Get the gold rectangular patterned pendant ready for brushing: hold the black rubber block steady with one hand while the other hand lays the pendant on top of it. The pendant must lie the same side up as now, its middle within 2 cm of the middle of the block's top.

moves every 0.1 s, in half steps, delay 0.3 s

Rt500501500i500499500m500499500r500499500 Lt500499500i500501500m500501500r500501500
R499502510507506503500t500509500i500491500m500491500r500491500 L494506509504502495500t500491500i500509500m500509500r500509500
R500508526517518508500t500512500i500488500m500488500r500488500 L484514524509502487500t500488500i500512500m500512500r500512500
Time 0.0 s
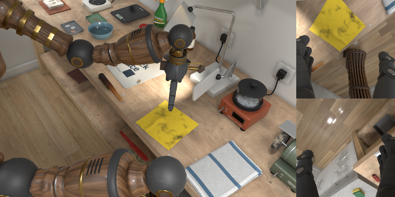C546 R514676315500600500514500599126t500425645i523574647m500574647r477574647e433645326 L530676432500600500486500401126t500576645i523426647m500426647r477426647e449645443

R501514539526526515500t500511499i500489499m500489499r500489499 L473526543514504477500t500489500i500511500m500511500r500511500
R501516547531530516500t500508499i500490499m500490499r500490499 L463536561520506468500t500491500i500511500m500511500r500511500
R500516549534534516500t500507500i500489500m500489500r500489500 L456544573525506465500t500493500i500511500m500511500r500511500
R499518550534536516500t500506500i500488500m500488500r500488500 L457544579525506465500t500494500i500511500m500511500r500511500
R499518550534534516500t500507500i500495500m500495500r500495500 L459542582520504468500t500494500i500509500m500509500r500509500
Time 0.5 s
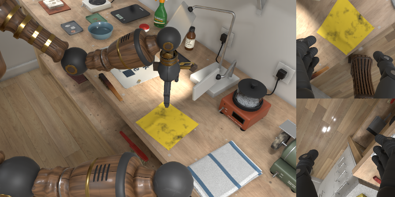C546 R514679323492598518532485594104t500438645i523559647m500559647r477559647e436641325 L525681441517598510484513402105t500563645i523440647m500440647r477440647e438660446

R500520549536534515500t500507500i500495500m500495500r500495500 L461540584517504470500t500493499i500504500m500504500r500504500
R501520551537536517500t500508499i500496500m500496500r500496500 L464538586516502473500t500492499i500503500m500503500r500503500
R500520552535534518500t500501500i500499500m500499500r500499500 L466536590514500477500t500500499
R499520550534534516500t500507500i500494500m500494500r500494500 L470532592509500480500t500490501i500508500m500508500r500508500
R499522550534534516500t500502500i500499500m500499500r500499500 L473530592504498483500t500496500i500501500m500501500r500501500
